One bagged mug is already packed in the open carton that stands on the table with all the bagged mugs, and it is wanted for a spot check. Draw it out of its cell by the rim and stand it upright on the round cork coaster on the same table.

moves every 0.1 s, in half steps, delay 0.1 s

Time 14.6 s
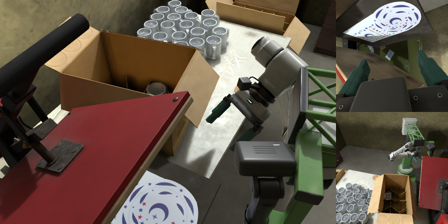C547 R523654370430564467551511414094e590674443

hold
R500496500
R500484500e500486500
R500470500e500470500
R500458500e500458500
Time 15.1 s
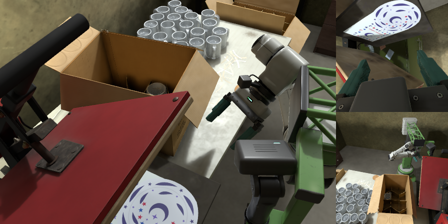C547 R523652370430564467551511414094e590673443

R500448500e498448501
R502448499e498448501
R502460499e500460500
R500464500e500464500
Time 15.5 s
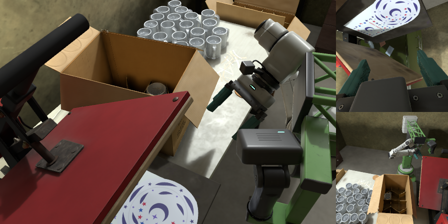C547 R523641370430564467550511414094e590662443

R500466500e500468500
R500466500e502466499
R500464500e502464499
R500460500e500462500
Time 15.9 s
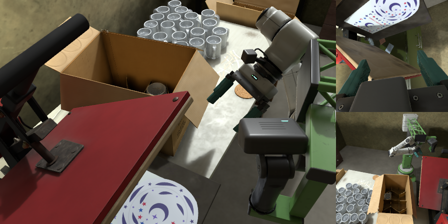C547 R523635370430564467551511414094e590655443

R500456500e498458501
R500462500e500462500
R502468499e499466498
R501474497e501476497
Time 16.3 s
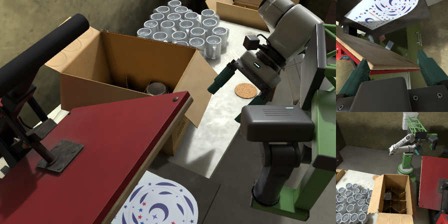C547 R523626370430564467551511414094e590646443

hold
hold
hold
hold
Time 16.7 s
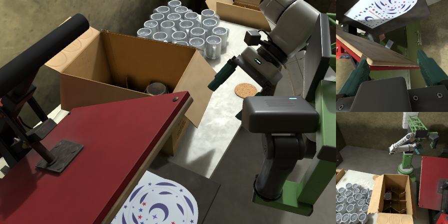C547 R523623370430564467551511414094e590643442

hold
R495500510506502499460
R488502522514504496460
R479504534521508492460
